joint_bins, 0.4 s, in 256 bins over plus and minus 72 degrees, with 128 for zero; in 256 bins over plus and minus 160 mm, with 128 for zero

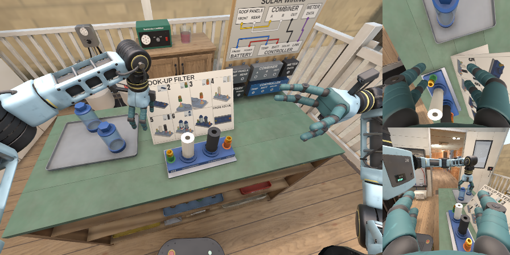R joints 16 42 18 99 -46 104 -148, 391 -264 1235, -9 99 -7, 99 9 6, 112, tips 19 -66 131, 19 66 131, -19 66 131, -19 -66 131. L joints 88 33 -82 88 -97 102 47, 522 160 1091, 2 14 -99, 99 -12 1, 74, tips 18 45 131, 19 -45 131, -19 -45 131, -19 45 131. Torso joints 790. Base. Camera 132 -4 1486, 65 -2 -76, -3 -100 0

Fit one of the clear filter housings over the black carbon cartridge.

128 128 128 128 128 128 128 255 128 128 128 128 128 128 128 128 128 128 128 128 122 150 133 123 130 122 163 169 128 128 128 128 128 128 128 128 128 128 128 128 128 128 128 128
